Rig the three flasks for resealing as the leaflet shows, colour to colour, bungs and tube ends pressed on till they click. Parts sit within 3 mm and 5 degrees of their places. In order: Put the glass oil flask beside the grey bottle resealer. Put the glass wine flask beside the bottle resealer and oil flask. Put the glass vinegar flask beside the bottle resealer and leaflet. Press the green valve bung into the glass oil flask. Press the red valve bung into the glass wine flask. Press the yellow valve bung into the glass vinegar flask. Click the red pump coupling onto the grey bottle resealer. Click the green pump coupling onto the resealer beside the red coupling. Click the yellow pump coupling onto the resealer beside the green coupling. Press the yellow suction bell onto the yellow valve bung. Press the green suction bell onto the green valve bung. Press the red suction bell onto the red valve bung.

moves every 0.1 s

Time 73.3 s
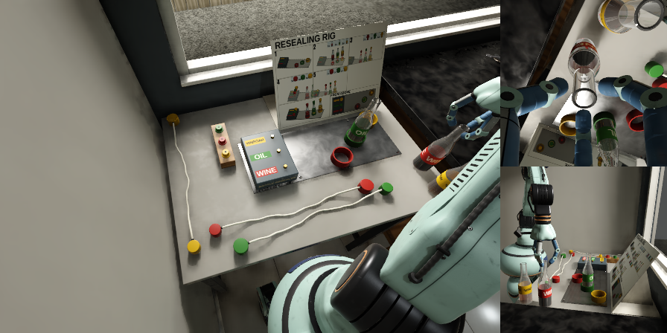C559 R644625359500600500404500472035t500474646i522512646m478512646e587527303 E483559

R500519499t500504501i497499501m503499501
R500511500t500504501i497499501m502499501
Rt500505500i496497500m504497500
Rt500506500i495497500m504497500
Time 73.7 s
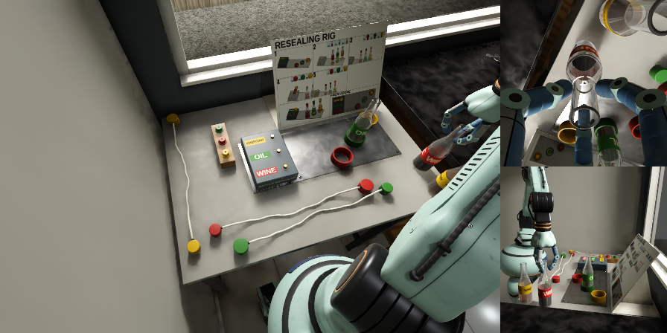C559 R644631359500600500404500472026t500479647i519511647m482511647e588528304 E483559

Rt500506500i499500500m504497500
Rt500500499m505497500
Rt500506497i492495496m506497497
Rt500510495i486491493m510494494
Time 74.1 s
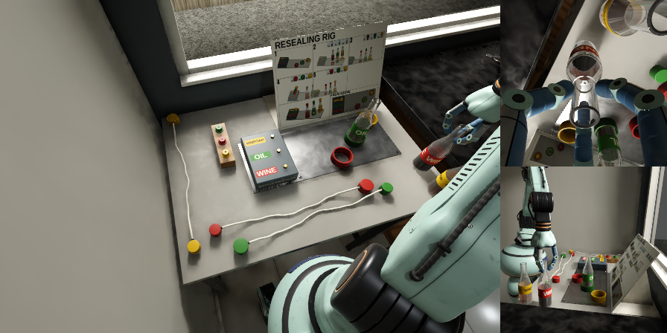C559 R644630359500600500404500472023t500480647i518511647m485509647e588528304 E483559

Rt500511495i486491493m511494493
hold
hold
R500498500m510494495
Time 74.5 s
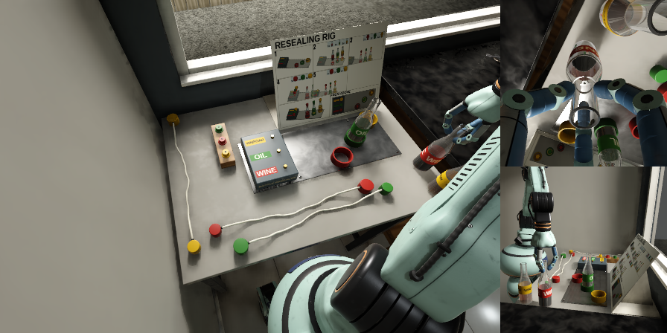C559 R644631359500600500404500472021t500482647i517510647m485509646e588528304 E483559

R500493500
R499488500
R494484500
R486482501t500511495i486490492m512493493
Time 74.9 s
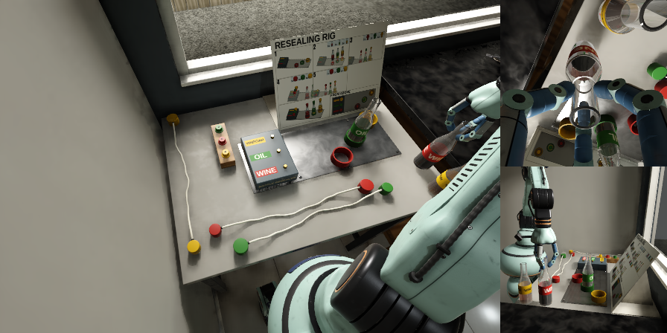C559 R643626359500600500404500472021t500482647i517510647m485509646e587526303 E483559

R474485502t500513494i484489491m514492492
R463489503t500514494i483488490m515491491
R454492504
R449493505m515492492
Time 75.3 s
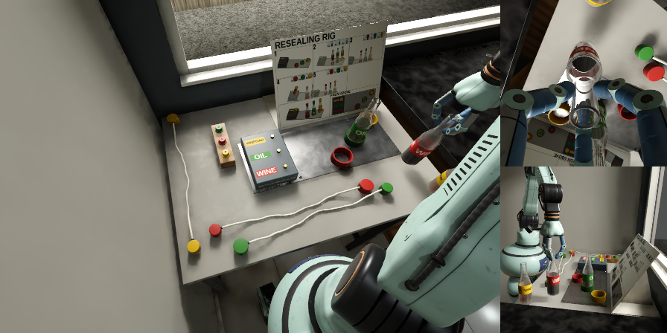C559 R628622360500600500404500472021t500482647i517510647m485508646e577520300 E483559

R447493505
R446492505
R446491504
R447492505
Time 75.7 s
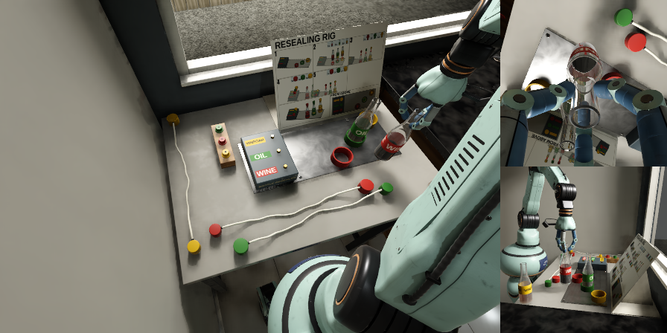C559 R604619362501600500404501472021t500482647i517510647m486509646e565514296 E483559

R449494505
R450496505
R457499504
R466501503
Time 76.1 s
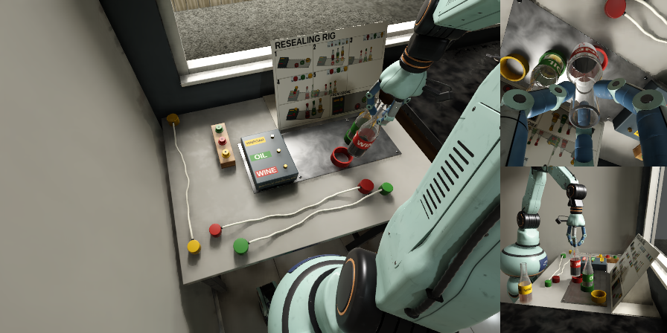C559 R583617364501600500404501472021t500482647i517510647m486509646e557512292 E483559

R476501502
R484501501
R492501500
hold
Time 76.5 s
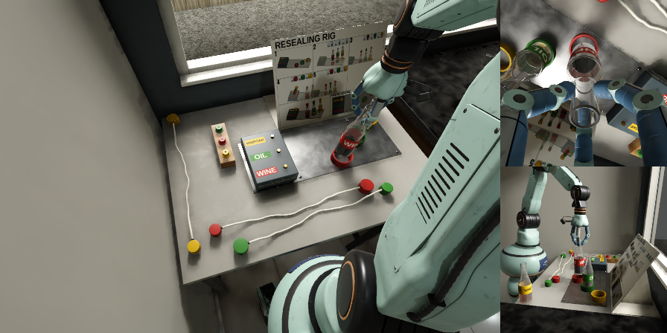C559 R575618364500600500404500472021t500482647i517510647m486509646e554511292 E483559

hold
hold
R503503500
R504507499
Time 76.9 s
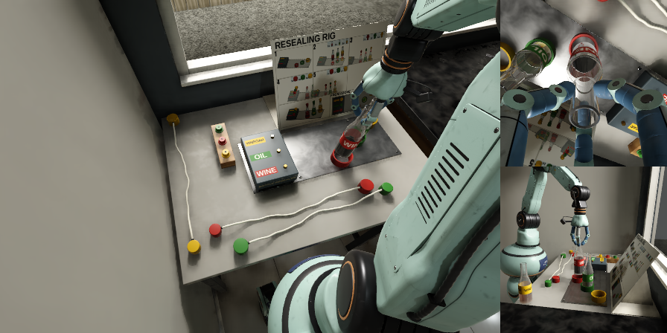C559 R576619364500600500404500472021t500482647i517510647m486509646e555511292 E483559

R503509499
R502509499
R501510500
R499511500i483488490m514491492
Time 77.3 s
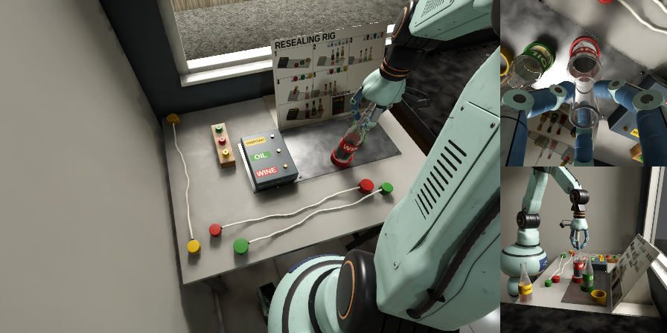C559 R577623364500600500404500472021t500482647i517510647m486509646e555512295 E483559

R498511500
R498511500
R499510501
R499509501
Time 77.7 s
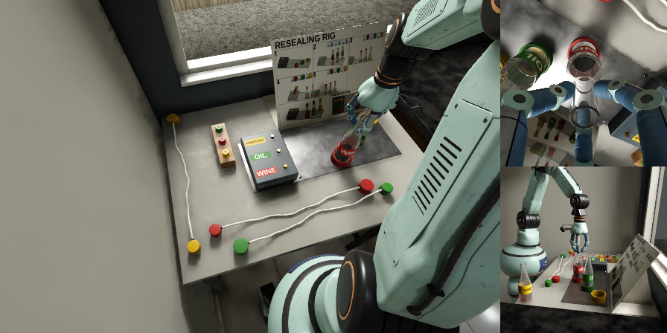C559 R576628364500600500404500472021t500482647i517510647m485509646e556514297 E483559

hold
R499501499
R500501499
hold
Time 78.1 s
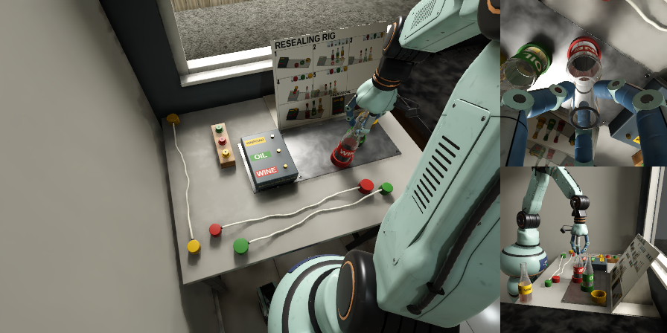C559 R576629364500600500404500472021t500482647i517510647m485509646e556514298 E483559

R500502500t501511495i487491493m511493494
R500501500t500504498i496497498m504498498
R500500500t500499500i501500500m499501500
Rt500497500i503501500m497502500
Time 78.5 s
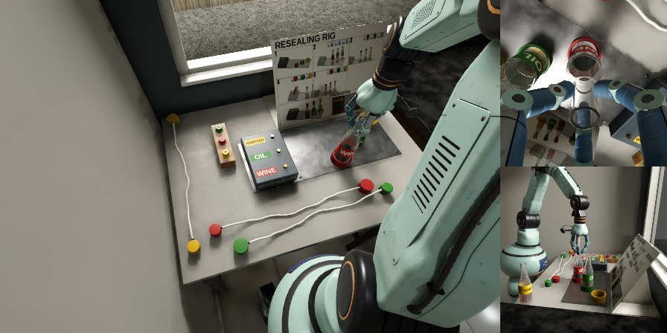C559 R576629364500600500404500472023t500481647i518511647m484509646e556514298 E483559

Rt500495500i504502500m496502500
Rt500490500i508505500m491505500
Rt500493500i505503500
Rm495503501
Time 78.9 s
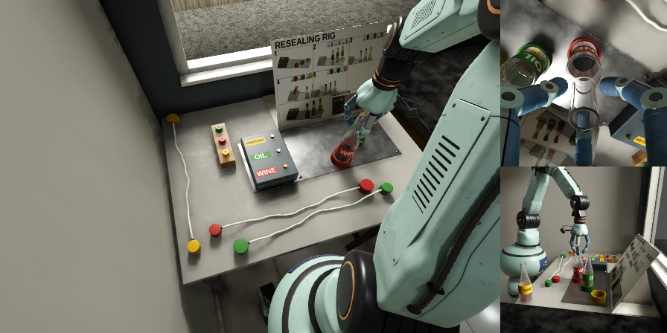C559 R576629364500600500404500472039t500472647i524514647m477513646e556514298 E483559

R500498500
R500492500
R500484500
R500476500
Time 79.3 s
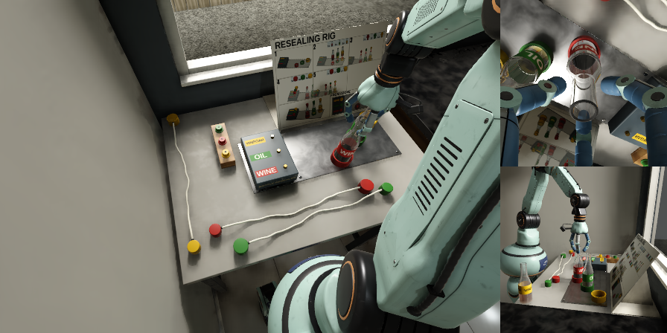C559 R576626364500600500404500472041t500471647i525514647m475515647e555513296 E483559

R503471499
R512476495
R523485491
R535494486
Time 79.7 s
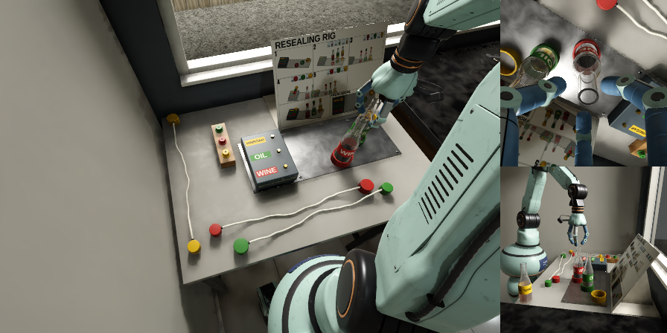C559 R580617363500600500404500472041t500471647i525514647m475514647e556511291 E483559

R544500482
R547504481
R548505481
R549505480
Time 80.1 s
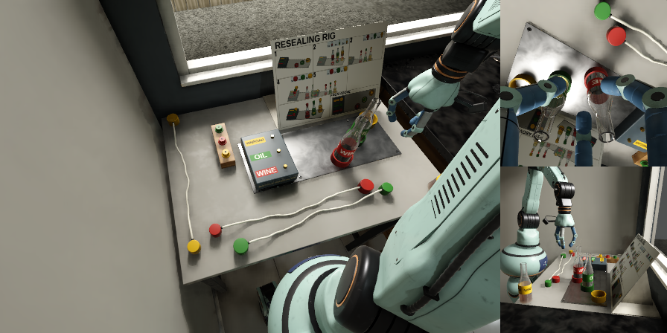C559 R601617354499600500404499472041t500471647i525514647m475514647e562511290 E483559

R549504480
R548504480
R548504480
R547505480
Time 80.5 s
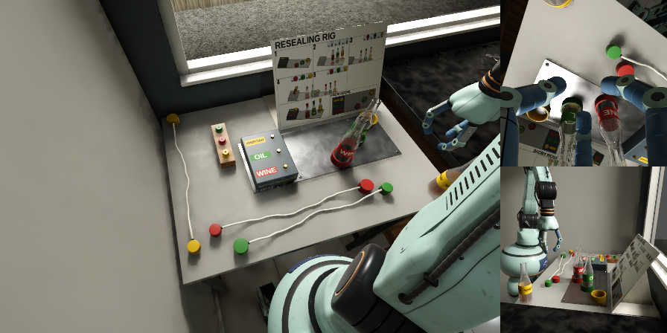C559 R622619346499600500404499472041t500471647i525514647m475514647e571513290 E483559

R547504481
R545505482
R541505483
R531503487
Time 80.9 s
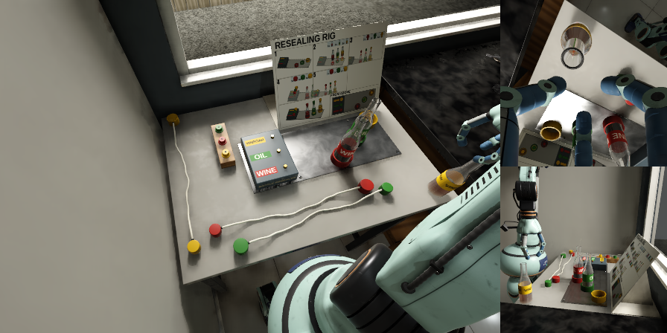C559 R640621339499600500404499472041t500471647i525514647m475514647e582517291 E483559

R520502492
R509501496
hold
hold
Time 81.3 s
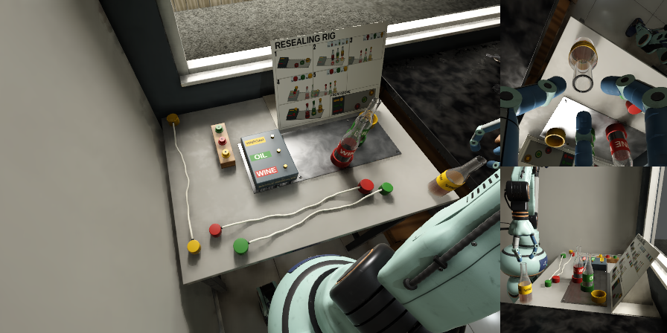C559 R647621335500600500404500472041t500471647i525514647m475514647e585518290 E483559

R500500500
R500501500t500501499i499499499m502499499
R501508501t500505498i494497498m507496497
R501516501t500501500i499500500m501499500
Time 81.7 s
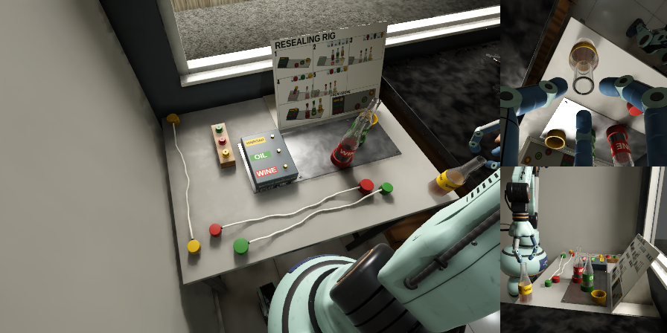C559 R648624336500600500404500472035t500474646i522513646m479512645e585519291 E483559

R501523501t500504499i495497498m506497498
R500525500t500502501i498499501m502499501
R500523500t500503501m503498501
R500518500t500503501i498499501m502499501
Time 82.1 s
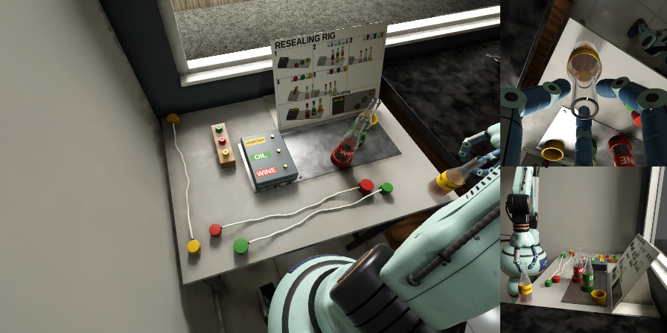C559 R648634336500600500404500472029t500477647i520512646m481511646e589522294 E483559

R500510500t500505500i497498500m503498500
Rt500505500i496498500m504497500
Rt500505500i501500500m504498500
Rt500501500i500499500m501500500
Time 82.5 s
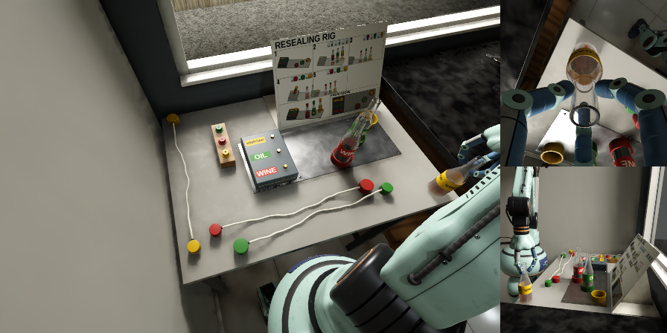C559 R648635336500600500404500472024t500481647i519511647m484510647e589523294 E483559

Rt500505498i493496497m506497497
Rt500509495i487492494m510493494
Rm511493494
Rt500509496
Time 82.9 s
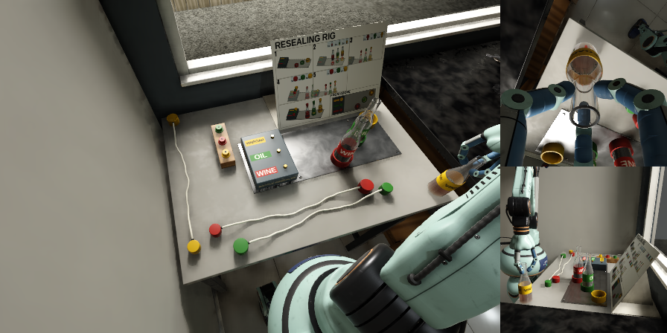C559 R648635336500600500404500472021t500481646i517510646m485509646e589523294 E483559

hold
R500494500m510494495
R499488501
R497484505i488493494m511494494
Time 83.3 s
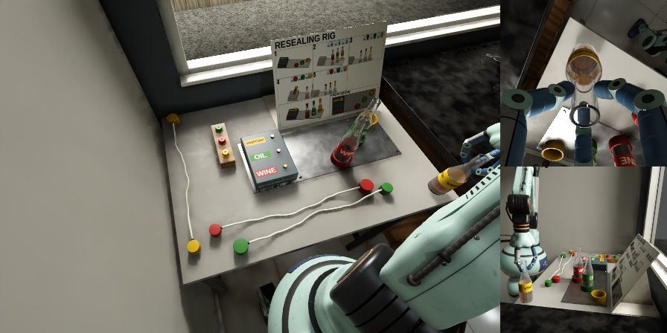C559 R648632336500600500404500472021t500481646i517510646m485509646e588522294 E483559

R493483512t500511495i487492493m513493493
R487486523t500512494i485491492m514492492
R482490532t500513494i485490492m515492492
R478494540
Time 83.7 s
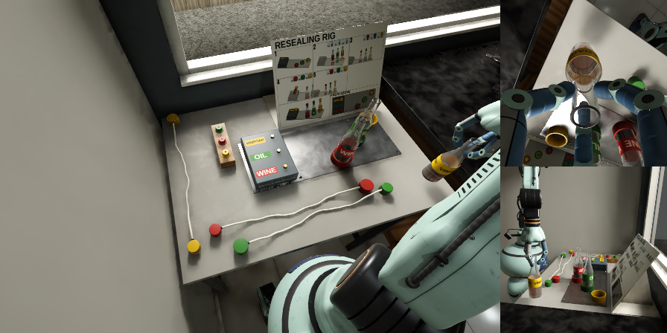C559 R642627345500600500404500472021t500482646i517511646m485509646e585521296 E483559

R475495545
R473495547
R473494548
R474493548
